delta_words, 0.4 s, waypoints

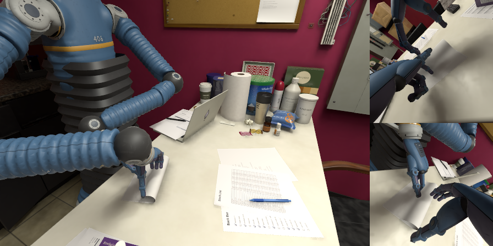R -125 460 468, 0 100 2, 13 -2 99, 110, tips 15 -17 142, 23 107 142, 6 108 142, -11 109 137. L -224 531 570, 11 99 -1, -99 11 12, 0, tips 74 -115 83, 23 -101 142, 5 -26 77, -8 -23 72. Camera 539, 0 47 88, 100 1 0

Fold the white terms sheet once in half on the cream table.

R right 17 down 13 away 71 tipaway 0 open 1t500500500i500500500m500499500r500500500 L down 2 tipleft 1i500501500m500500500r501501501
